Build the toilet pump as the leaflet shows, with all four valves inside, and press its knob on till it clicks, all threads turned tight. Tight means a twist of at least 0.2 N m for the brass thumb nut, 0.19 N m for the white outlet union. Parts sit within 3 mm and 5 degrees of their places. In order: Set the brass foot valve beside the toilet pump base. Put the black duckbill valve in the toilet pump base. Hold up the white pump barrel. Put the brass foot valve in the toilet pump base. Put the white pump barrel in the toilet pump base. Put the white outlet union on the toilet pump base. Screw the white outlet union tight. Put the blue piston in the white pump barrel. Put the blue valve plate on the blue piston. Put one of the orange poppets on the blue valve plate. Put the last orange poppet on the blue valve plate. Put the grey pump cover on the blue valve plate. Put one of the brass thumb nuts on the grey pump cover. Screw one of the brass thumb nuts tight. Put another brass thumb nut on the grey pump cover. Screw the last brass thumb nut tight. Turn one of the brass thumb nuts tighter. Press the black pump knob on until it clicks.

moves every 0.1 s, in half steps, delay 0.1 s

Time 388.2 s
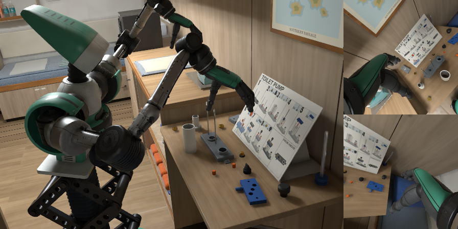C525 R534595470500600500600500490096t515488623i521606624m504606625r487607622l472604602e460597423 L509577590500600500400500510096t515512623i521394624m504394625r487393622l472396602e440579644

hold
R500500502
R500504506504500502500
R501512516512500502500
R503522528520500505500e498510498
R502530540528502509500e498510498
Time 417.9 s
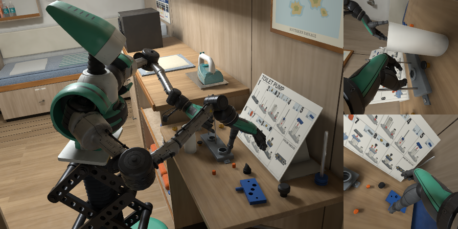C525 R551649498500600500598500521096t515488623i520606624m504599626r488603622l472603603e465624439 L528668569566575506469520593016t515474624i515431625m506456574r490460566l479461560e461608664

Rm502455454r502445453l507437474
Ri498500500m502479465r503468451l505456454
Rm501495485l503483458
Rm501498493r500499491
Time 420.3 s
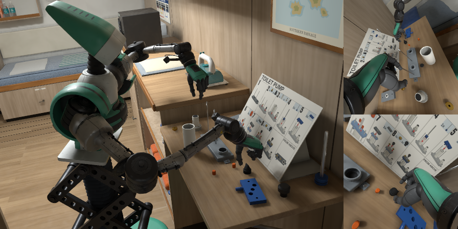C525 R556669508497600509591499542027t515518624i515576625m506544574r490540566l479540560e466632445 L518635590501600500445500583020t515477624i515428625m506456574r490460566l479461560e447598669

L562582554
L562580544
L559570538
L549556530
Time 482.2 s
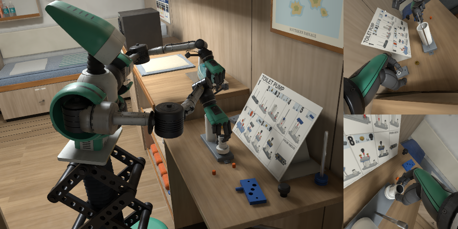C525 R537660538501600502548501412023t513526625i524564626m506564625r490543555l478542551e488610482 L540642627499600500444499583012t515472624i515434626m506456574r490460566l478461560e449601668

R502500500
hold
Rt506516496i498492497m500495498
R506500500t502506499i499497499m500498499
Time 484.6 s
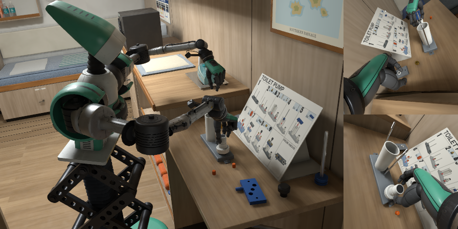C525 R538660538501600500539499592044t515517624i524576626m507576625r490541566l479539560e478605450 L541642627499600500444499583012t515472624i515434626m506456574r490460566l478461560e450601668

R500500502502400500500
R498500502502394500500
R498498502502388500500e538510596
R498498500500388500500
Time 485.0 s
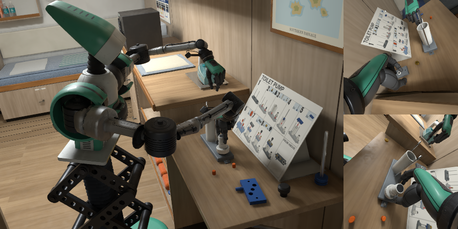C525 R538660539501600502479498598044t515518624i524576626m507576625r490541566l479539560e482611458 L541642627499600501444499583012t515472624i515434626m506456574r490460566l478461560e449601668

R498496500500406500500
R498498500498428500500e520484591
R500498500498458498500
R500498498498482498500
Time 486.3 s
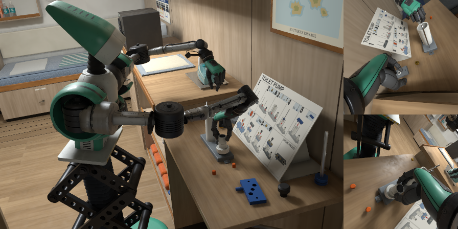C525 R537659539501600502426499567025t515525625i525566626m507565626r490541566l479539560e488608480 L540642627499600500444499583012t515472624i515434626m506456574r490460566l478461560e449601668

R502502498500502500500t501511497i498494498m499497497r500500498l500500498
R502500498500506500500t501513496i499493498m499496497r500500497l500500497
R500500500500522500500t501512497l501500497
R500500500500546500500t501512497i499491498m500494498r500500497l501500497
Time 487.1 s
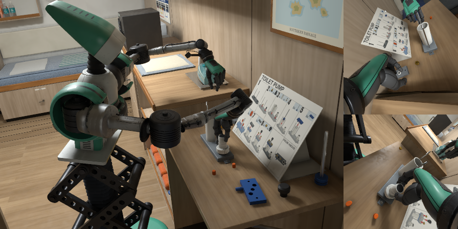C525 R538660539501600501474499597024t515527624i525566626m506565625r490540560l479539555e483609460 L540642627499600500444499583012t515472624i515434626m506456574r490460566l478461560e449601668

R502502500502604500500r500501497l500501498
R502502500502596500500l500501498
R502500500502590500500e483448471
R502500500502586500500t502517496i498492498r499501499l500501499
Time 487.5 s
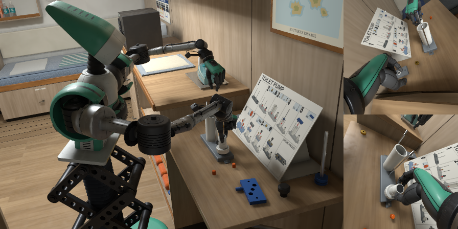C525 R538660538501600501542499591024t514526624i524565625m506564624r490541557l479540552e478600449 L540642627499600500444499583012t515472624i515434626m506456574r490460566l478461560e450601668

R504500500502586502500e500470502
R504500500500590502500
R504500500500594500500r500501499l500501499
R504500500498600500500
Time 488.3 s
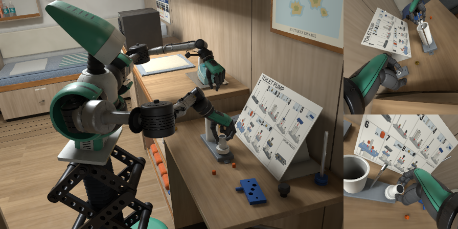C525 R537660538501600503600500491024t513525624i524564625m506564624r490543556l478542551e483596459 L540642627499600500444499583012t515472624i515434626m506456574r490460566l478461560e449601668

R504498498498614502500
R504498498498604502500e520516595
R502498500498582502500
R502498498498554502500
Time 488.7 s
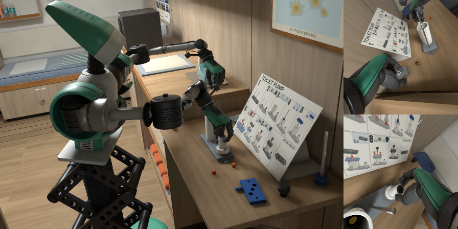C525 R537660538501600503566501425024t512525625i523564625m506564625r490543556l478542551e488599477 L540642627499600500444499583012t515472624i515434626m506456574r490460566l478461560e450601668

R502498498498526502500t508519494
hold
hold
R504498498500502500500t507518495
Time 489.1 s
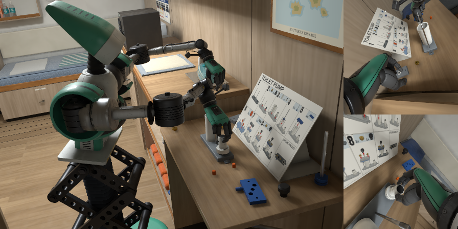C525 R537660538501600502547501412024t513525624i523564625m506564625r490543556l478542551e489601483 L540642627499600500444499583012t515472624i515434626m506456574r490460566l478461560e449601668

hold
hold
R502500500500500500500
hold
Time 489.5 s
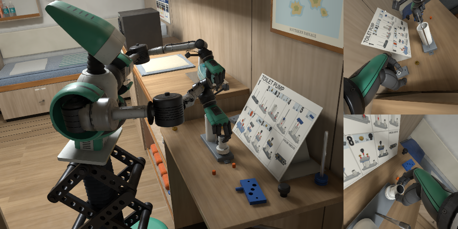C525 R537660538502600502547501412024t513525624i523564625m506564625r490543556l478542551e489601483 L540642627499600500444499583012t515472624i515434626m506456574r490460566l478461560e449601668

Rt508519495
hold
Rt507516496i499494498
Rt503507499i500497500m500498500
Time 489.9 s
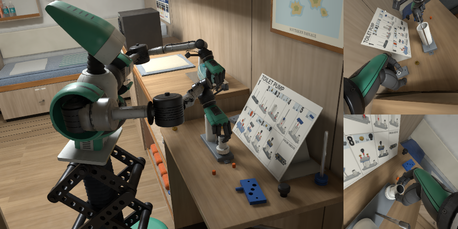C525 R537660538502600502547501412024t513525624i524564625m506564625r490543556l478542551e489601483 L540642627499600500444499583012t515472624i515434626m506456574r490460566l478461560e450601668

R504498498t499500500i500501500m500501500
R504498498500500504500t500499500
Rt500499500i500502500m500502500
Rt501499500i500503500m500503500
R500498500500498502500t501497500i500506500m500505500
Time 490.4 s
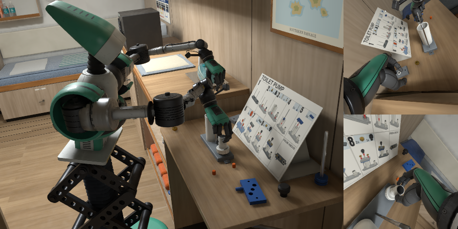C525 R538660538501600502547501412028t512522624i524565625m506565625r490543556l478542551e489601483 L541642627499600500444499583012t515472624i515434626m506456574r490460566l478461560e450601668

R500498500500482500500t502493500i500509500m500509500r500498503l500499501
R500500500500460500500t503494500r500498506l501498505
R500500498500430500500t502498500r500499505l500498504
R500500500500406500500t501501500m500502500r500500503l501498504e485476421
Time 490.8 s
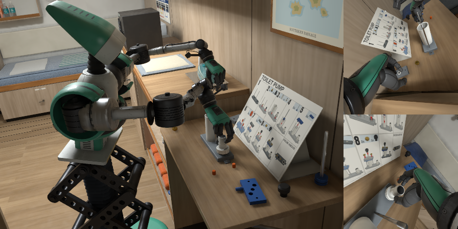C525 R538660538501600502562501422044t514516624i524575625m506574625r490541560l478540554e488600477 L541642627499600500444499583012t515472624i515434626m506456574r490460566l478461560e450601668

R500500500500392498500i500501500r500500502l500499505
R498500500502388500500r500500502
R498500500502388500500r500500502e466492409
R500500500502388500500r500500502
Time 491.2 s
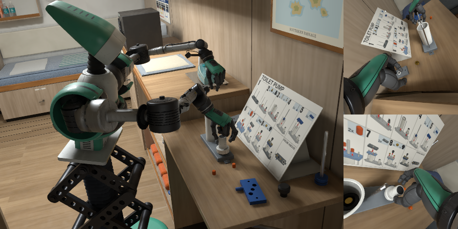C525 R538660538500600501597500475043t515517624i524576625m506575625r490541563l478539558e485597464 L541642627499600500444499583012t515472624i515434626m506456574r490460566l478461560e450601668

R500500502502392498500r500500502
R498500502502396498500r500500502e472496451
R500500500502404498500l501500500
R502498500502410500500r500499501
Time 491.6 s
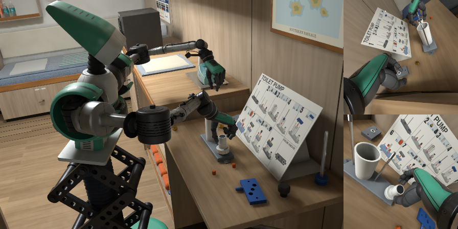C525 R538660539501600501584499555043t515517624i524576625m506575625r490541565l478539560e478596450 L541642627499600500444499583012t515472624i515434626m506456574r490460566l478461560e449601668

R500500500502416500500
R500498502502414500500
R500500502502412500500e511570520
R500500502502406500500
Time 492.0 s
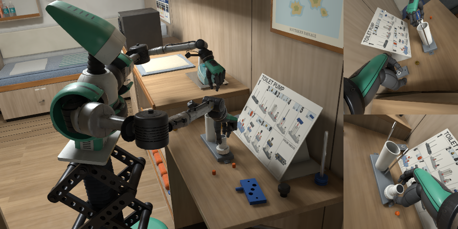C525 R538660538501600501539499592043t515517624i524576625m506575625r490540566l479539560e479604450 L541642627499600500444499583012t515472624i515434626m506456574r490460566l478461560e450601668

R498502500500398500500
R498498502500392500500
R498498502500388500500
R498498502500394500500e536494615
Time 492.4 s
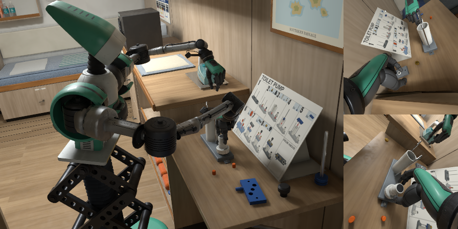C525 R538660539501600502470499595043t515517624i524576625m506576625r490540566l479539560e485611466 L541642627499600501444499583012t515472624i515434626m506456574r490460566l478461560e450601668

R498498502500414500500
R498498500498442500500e515480575
R500498498498470500500
hold
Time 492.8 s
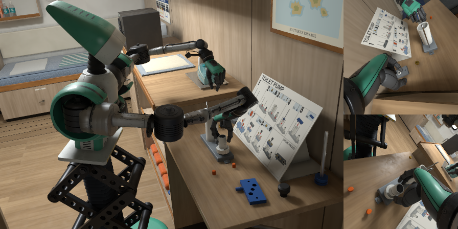C525 R537660539500600503426499567043t515517624i524576625m506576625r490540566l479539560e489609481 L541642627499600500444499583012t515472624i515434626m506456574r490460566l478461560e450601668

hold
hold
Rt500502500i500498500m500499500
R500500500500502500500t500508500i500493500m500493500
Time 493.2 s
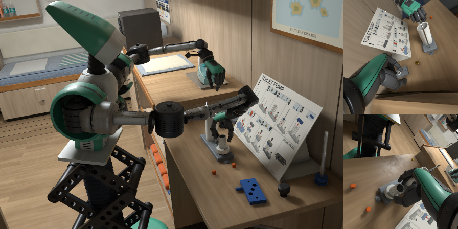C525 R538660539500600502425499566043t515517624i524576625m506576625r490540566l479539560e489609481 L541642627499600500444499583012t515472624i515434626m506456574r490460566l478461560e450601668

Rt500512500i500488500m500488500
R498500500500502500500t500512500i500488500m500488500
R498498500t500502500i500499500m500499500
R500498500500502500500t501506498i499498499m500500499r500500499l500500499
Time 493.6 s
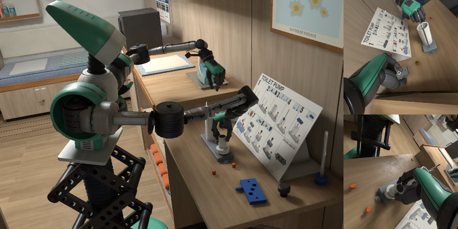C525 R537660539500600502425499566026t515525625i524567626m506566626r490540566l479539560e489609481 L541642627499600500444499583012t515472624i515434626m506456574r490460566l478461560e450601668

Rt502513496i499495498m500498498r500500497l500500497
R500500500500506500500t502516495i499492497m500494497l501500497
R498500500500524500500r500500497
R498500500500546500500t502516496i499490498m500492498r500500497l501501497
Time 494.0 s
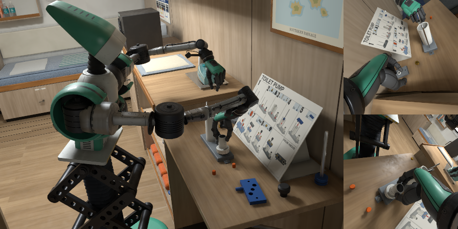C525 R538660539500600502427499569024t515527624i524567625m506566624r490540563l479539557e488609480 L541642627499600500444499583012t515472624i515434626m506456574r490460566l478461560e450601668

R500500500500574500500m500493498e480504409
R500500500500598500500r500500497
R500500500500610500500r500500497l500500498
R500500500502612500500e462476408
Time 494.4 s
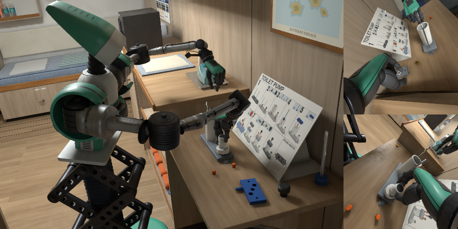C525 R538660539501600501474499597023t514527624i525566626m506565624r490540560l479540554e485609465 L541642627499600500444499583012t515472624i515434626m506456574r490460566l478461560e450601668

R500500500502604500500
R500500500502596500500t504517495r500501498l500501498
R502500502502590502500
R502500502502586502500
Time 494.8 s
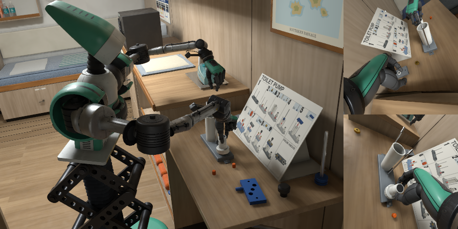C525 R538660538501600501549499587023t514527624i525566626m506564624r491540557l479540552e478601449 L540642627499600500444499583012t515472624i515434626m506456574r490460566l478461560e450601668

R502500502500584500500m500495498r499501499l500501499
R502500502500588500500
R504500502500596500500
R504500502500602500500t505518496m500496499r500502499
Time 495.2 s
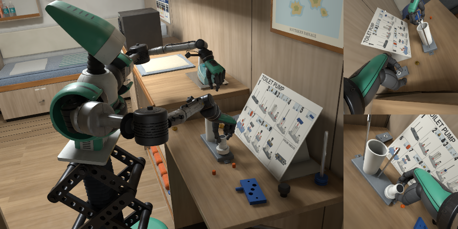C525 R538660538500600502586499552023t513526624i525565625m506564624r490541556l478541551e478597449 L540642627499600501444499583012t515472624i515434626m506456574r490460566l478461560e450601668

R504498500498608500500e534500563
R504498500498612500500
R506498500498614500500e538504594
R506498500498614502500t506519495
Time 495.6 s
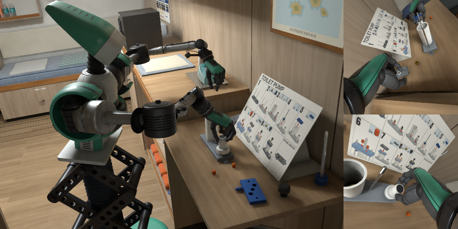C525 R537661538501600503596500472024t513525625i524564625m506564624r490543556l478541551e485597464 L540642627499600501444499583012t515472624i515434626m506456574r490460566l478461560e450601668

R504498500498614502500e528516603
R504498500498604502500
R504498500498584500500t508519495i498494498
R504498500498554502500
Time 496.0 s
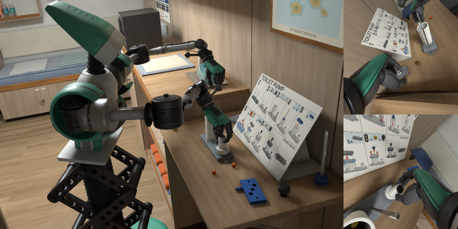C525 R537661538501600503561502421024t512525625i524564625m506564624r490543556l478541551e488600477 L540642627499600500444499583012t515472624i515434626m506456574r490460566l478461560e449601668

R504498500498526502500
Rt509519495
hold
hold
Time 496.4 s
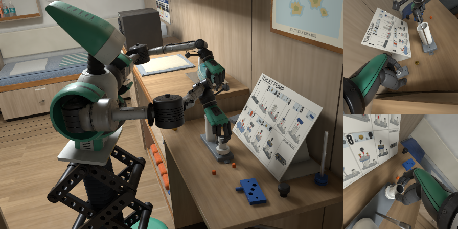C525 R537661538501600502547502412024t513526625i523565625m506564625r490543556l478541551e489602483 L540642627499600500444499583012t515472624i515434626m506456574r490460566l478461560e450601668

R502500500500500500500
hold
Rt509519494
hold
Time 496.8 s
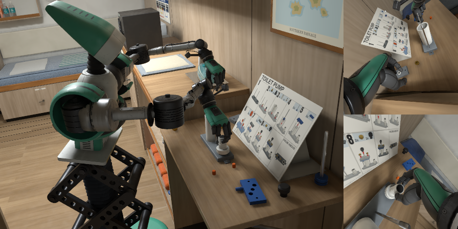C525 R537661538501600502547502412024t514526624i523566625m506564625r490543556l478541551e489602483 L540642627499600500444499583012t515472624i515434626m506456574r490460566l478461560e450601668

Rt505511497i499495498m500497499
R508498498t500502500i500499500m500499500
Rt499499500i500501500m500501500
Rt500499500i500502500m500502500
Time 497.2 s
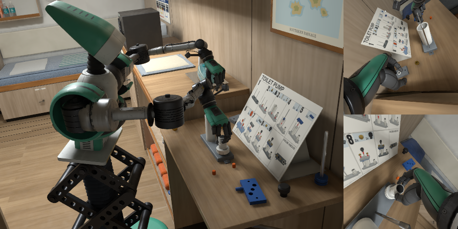C525 R537661538501600503547502412027t512524625i523566625m506565625r490543556l478541551e489602483 L540642627499600500444499583012t515472624i515434626m506456574r490460566l478461560e450601668

R504498500498500502500t501499500i500503500m500503500
Rt502499500i500503500m500503500
R500498498498490500500t502495500i500507500m500507500r500498502l500499501
R498500498500470500500t503494499i500507500m500508500r500499504l500499503
